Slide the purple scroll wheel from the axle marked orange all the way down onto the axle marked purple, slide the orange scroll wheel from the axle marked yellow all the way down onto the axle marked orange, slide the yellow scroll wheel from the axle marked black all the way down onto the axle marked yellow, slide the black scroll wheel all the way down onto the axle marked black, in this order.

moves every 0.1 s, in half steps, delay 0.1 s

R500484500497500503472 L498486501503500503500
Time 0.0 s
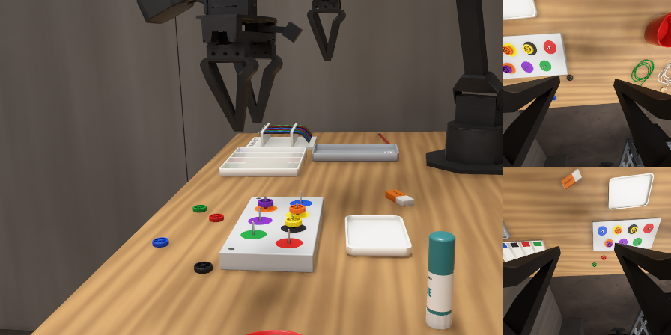C514 R530513477501600501474501404066 L498525401501600499473499404066

R494498496497496505500
R484518491497488509500
R468544481498482513500
R453570473498478513500
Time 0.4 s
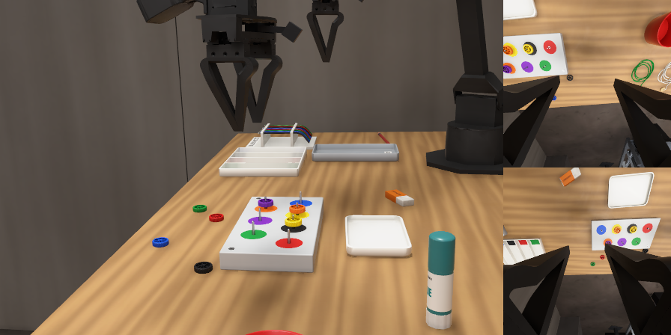C514 R528515476499600500477500403039 L498525401501600499473499404066

R442586467499478515500
R437592464497478516500
R435594463497480516500
R435596463497480516500
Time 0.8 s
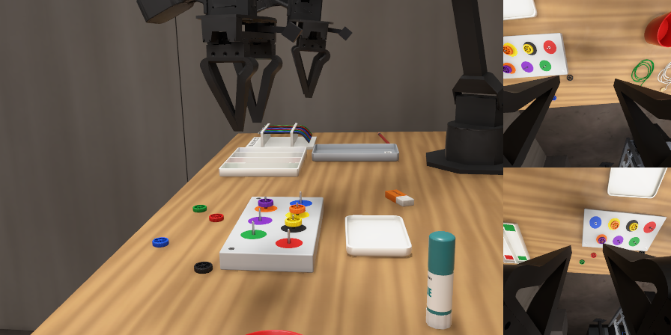C514 R519529472492600499489498401038 L498525401501600499473499404066

R433594463497480516500
R428586463496478518500
R434584467496478518500
R441588475497480516500
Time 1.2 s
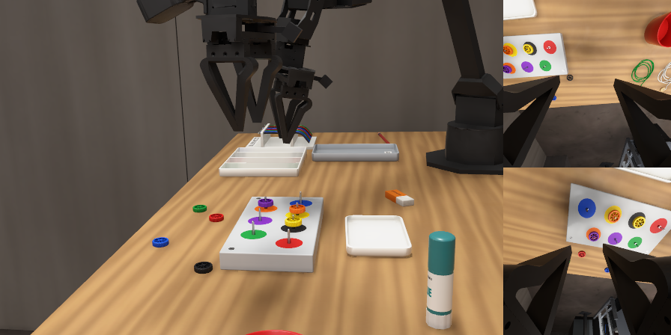C514 R509545466485599496502497400038 L498525401501600499473499404066

R456582483497480516500
R472574491499480515500
R483554493498482513500
R489534493497486511500
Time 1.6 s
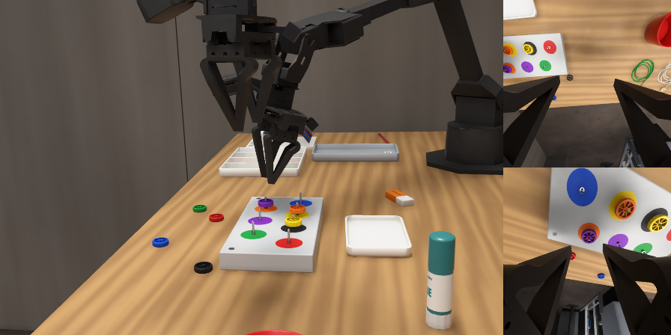C514 R503559463478597493514496401038 L498525401501600499473499404066

R494516494
R494504496
hold
hold
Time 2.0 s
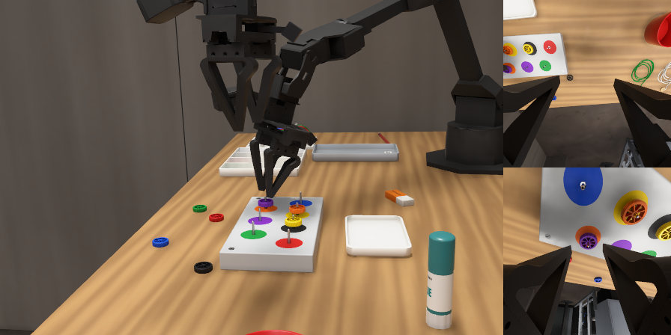C514 R502563462476597492518496402038 L498525401501600499473499404066

R499496496
R498508494
R499520492499500503500
R499520490
R499512492
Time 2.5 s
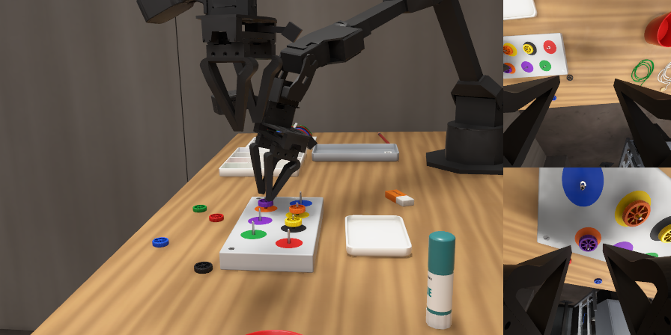C514 R502565462476597492518496402038 L498525401501600499473499404066

hold
hold
hold
R499492496499500503462
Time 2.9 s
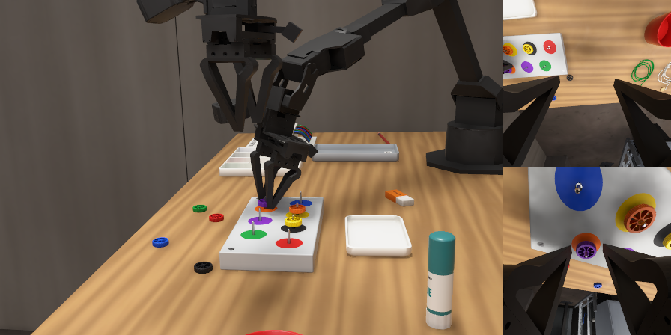C514 R502568462476597492518496402038 L498525401501600499473499404066

hold
hold
R498492494
hold
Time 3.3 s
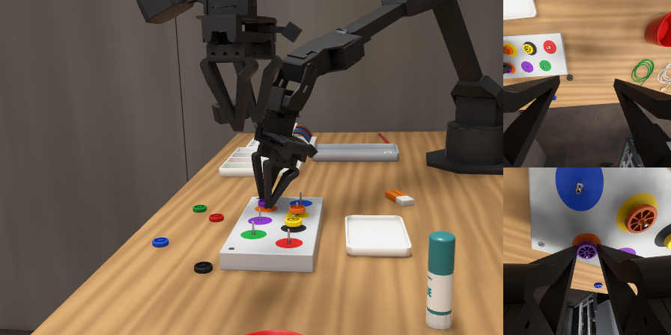C514 R502568462475597492518496402024 L498525401501600499473499404066

hold
R497486492497498505500
R495458491494498506500
R492428488492498509500
R492412488491498509500
R491404486
R490422476493500511500
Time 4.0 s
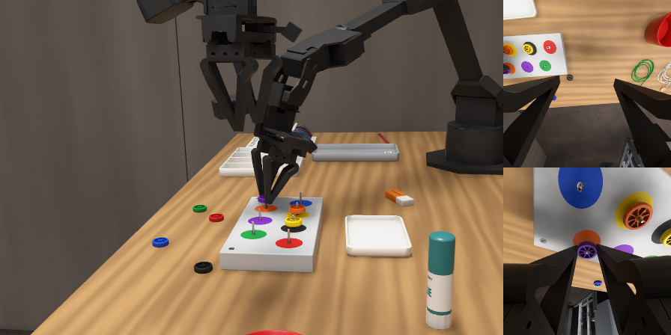C514 R502565462476597492518496402023 L498525401501600499473499404066

R488450464
R485464448
R485476437
R485488436499498503500
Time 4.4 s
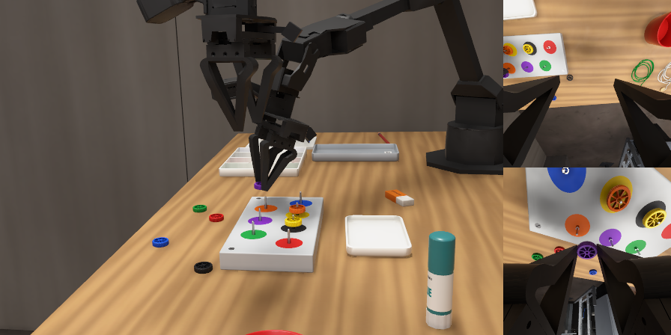C514 R501560457473596490518495402023 L498525401501600499473499404066

R486490439
R488494451
R491496467
R493494479
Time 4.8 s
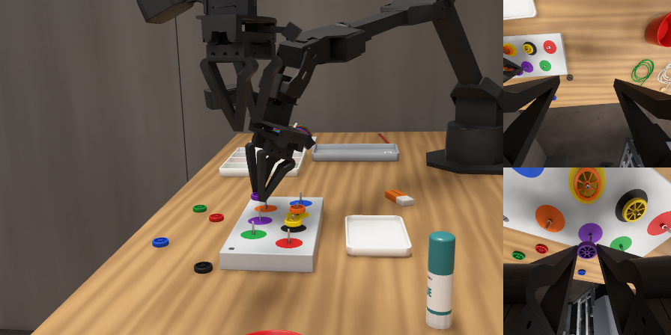C514 R499562449474596490518495402023 L498526401501600499473499404066

R496492487499500503500
hold
hold
hold
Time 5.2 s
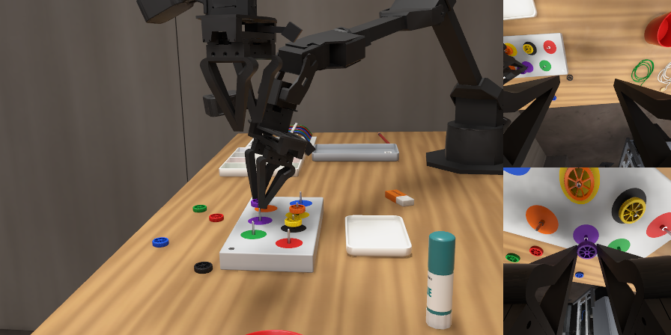C514 R499563448474596491518496402023 L498526401501600499473499404066

hold
R496486495
R497490497499498503500
R499496496501498502500
R499502498
R499500498500500500500
hold
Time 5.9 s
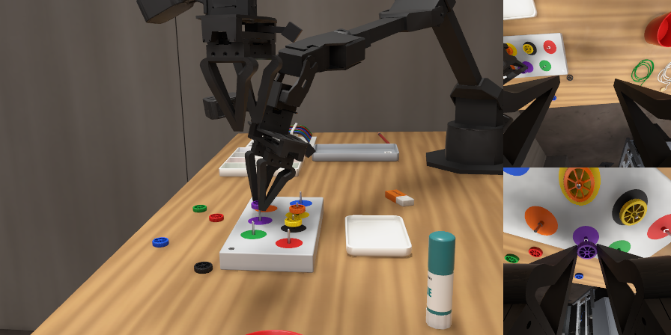C514 R499564448474596491519496402023 L498526401501600499473499404066

hold
hold
R498496494
R497502492499498503500
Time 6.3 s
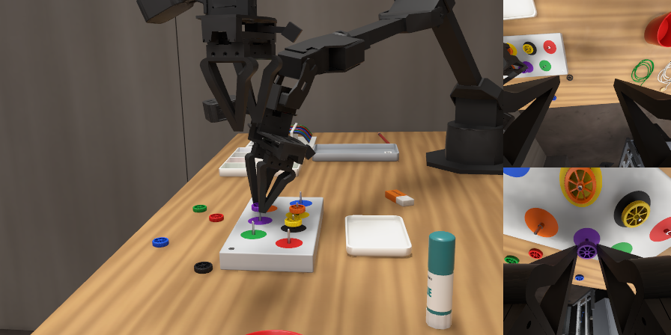C514 R499565448475596492519497402023 L498526401501600499473499404066

R497506492
R496506493499498503500
R496502493
hold
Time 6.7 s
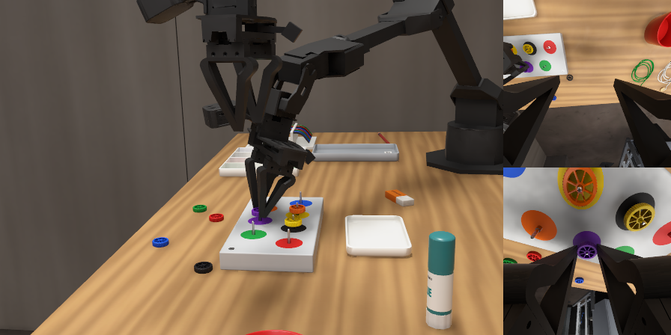C514 R499567448475597492519497402023 L498526401501600499473499404066

hold
R493480492497500505510
R491470492496498506511
R491466491
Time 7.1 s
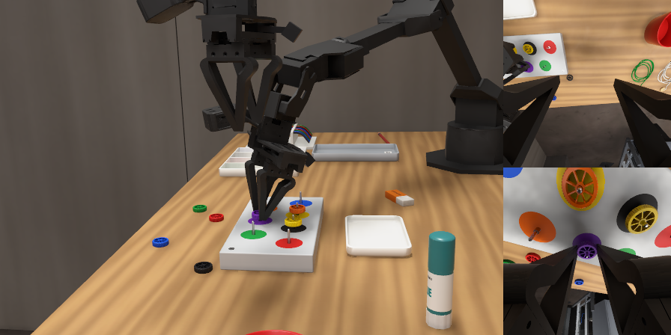C514 R499568448475597493519497402026 L498526401501600499473499404066

R491462491494498506504
R491442491492500507500
R491420492490500508500
R500402494492500507500
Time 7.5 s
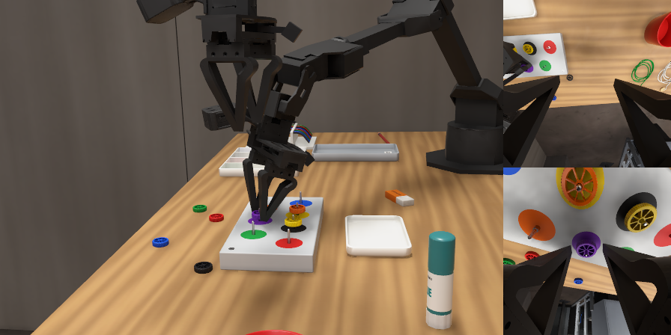C514 R499567448475597492520497402038 L498526401501600499473499404066

R512392498
R535404505
R561430513492502509500
R573464516
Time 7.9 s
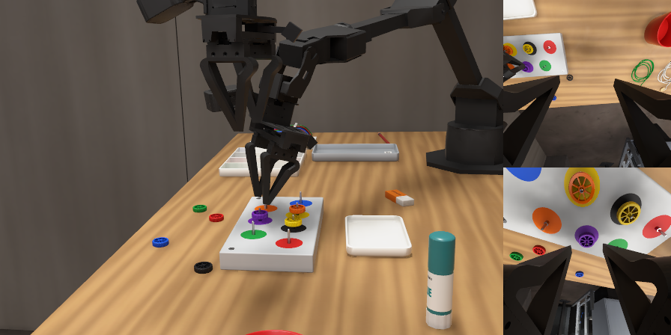C514 R501560449476597491519496402038 L498526401501600499473499404066

R568488515
R546504510496500508500
R520512504
R504516501497500505500
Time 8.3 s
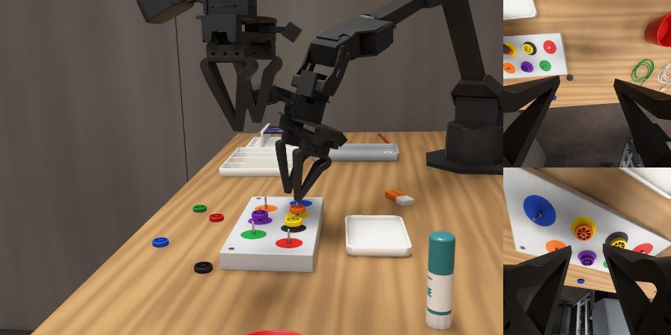C514 R512561451475596491518496402038 L498526401501600499473499404066

R497516499499500503500
R497512499
hold
hold
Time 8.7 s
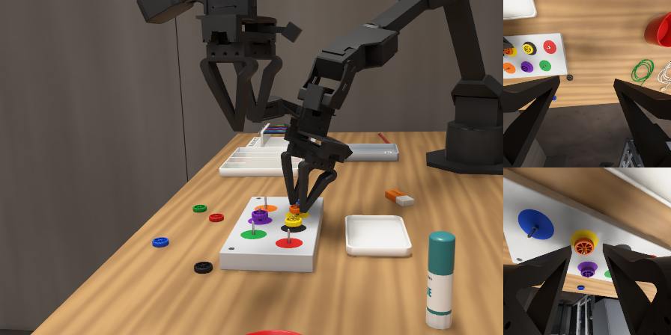C514 R514567452475596492518496402038 L498526401501600499473499404066

R497494499
R497490499
R495474497497500505500
R491460499496502506462
R491456497494502506500
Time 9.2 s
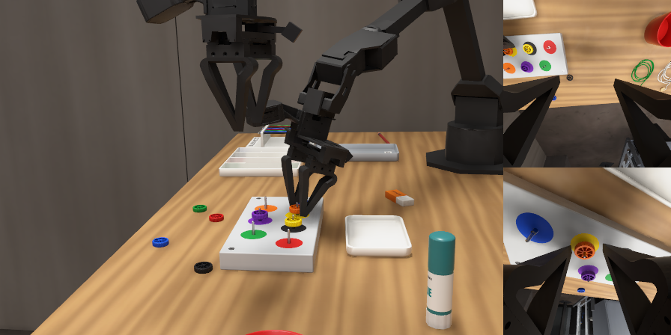C514 R514568452475596492518497402038 L498526401501600499473499404066

hold
R490454495
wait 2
R493452492
R492440490492500509500
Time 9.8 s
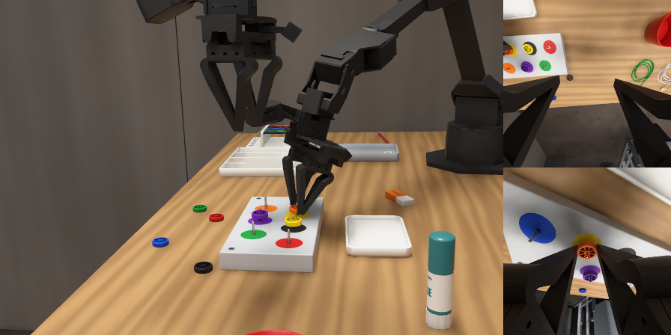C514 R513568453475597493517497402023 L498526401501600499473499404066

R490426489491498509500
R492416488
R488410489
R478414497491500509500
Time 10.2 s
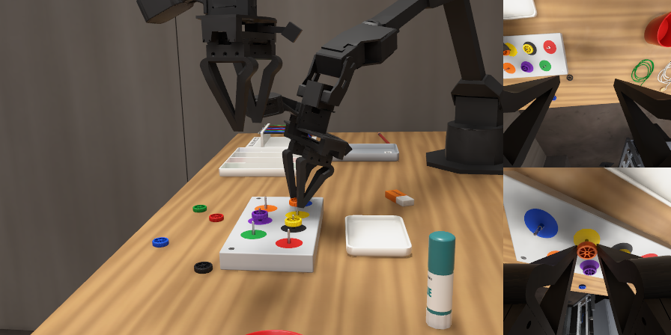C514 R513564453475596492518497402023 L498526401501600499473499404066

R465424508489500512500
R450448521
R441470530492502509500
R435476532494502506500
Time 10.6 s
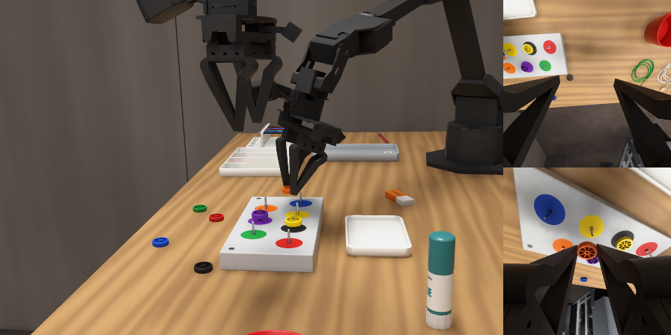C514 R510561455474596491519496402023 L498526401501600499473499404066

R440482529
R454494522
R469500515
R483498506499500503500
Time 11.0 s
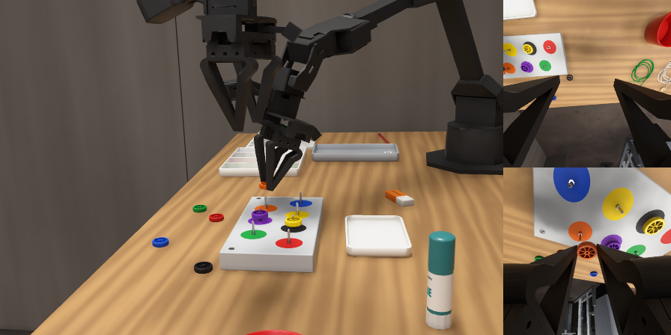C514 R502561460473596490518495402023 L498526401501600499473499404066

R489496499
hold
hold
hold
R496494499501500502500
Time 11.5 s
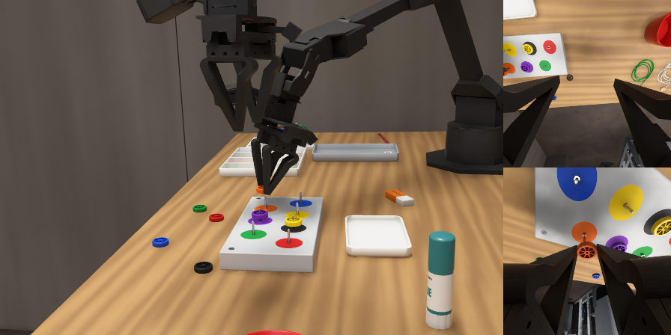C514 R502562461473596490518495402023 L498526401501600499473499404066

R499500503504498499500
R501504504
R501504502
R497498499501500502500
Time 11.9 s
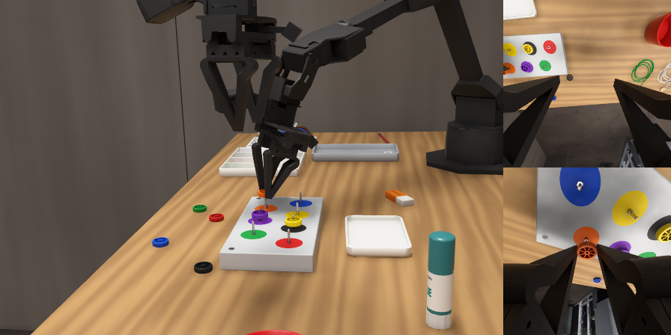C514 R502564462475596492518497402023 L498526401501600499473499404066

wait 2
R497492497
hold
R497498497
R494504496
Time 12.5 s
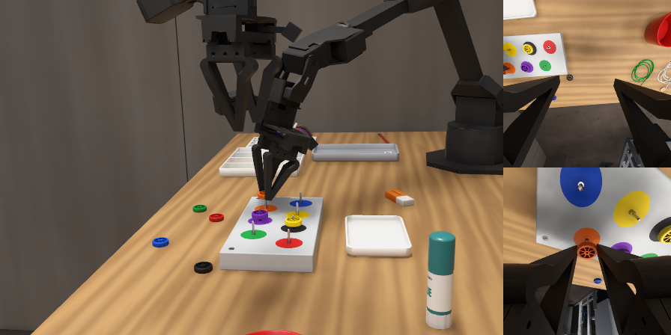C514 R502565462475596493518497402023 L498526401501600499473499404066

R494508496
R494510496500498500500
hold
hold
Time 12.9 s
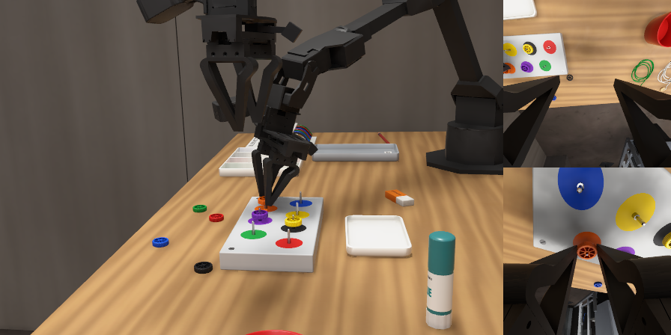C514 R502567462476597493518498402023 L498526401501600499473499404066

hold
R492482494497500503510
R490472495496500506511
R490468495
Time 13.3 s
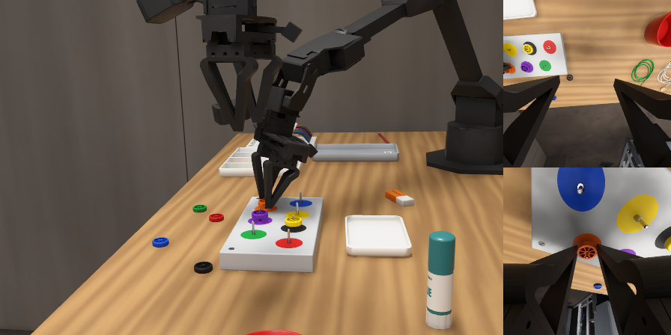C514 R502568462476597493519498402027 L498526401501600499473499404066

R490464495496500506504
R489444493492500507500
R491420491491500509500
R490398484489500510500
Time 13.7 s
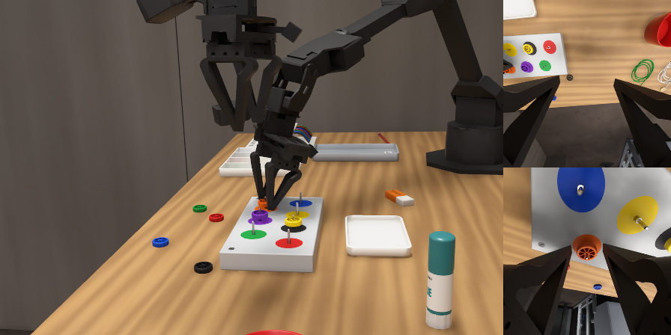C514 R502568462476597493519498402038 L498526401501600499473499404066

R494386477
R508414449492500509500
R526452420497500505500
R538476394
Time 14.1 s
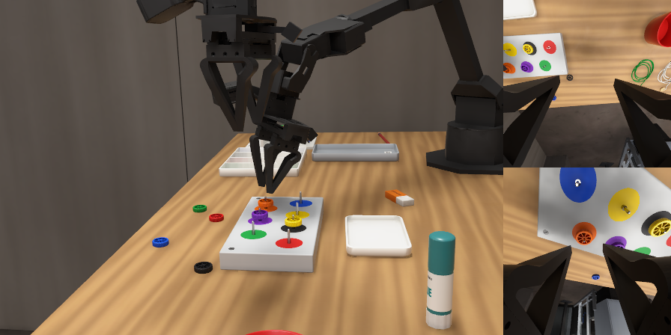C514 R502561461476597492519496402038 L498526401501600499473499404066

R542498387
R536510399
R524516420
R511526450
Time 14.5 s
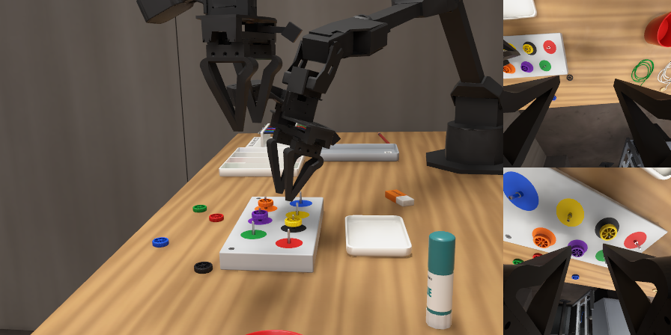C514 R509560444475597492519497402038 L498526401501600499473499404066

R503528476499502503500
R494520489
R491506497
hold
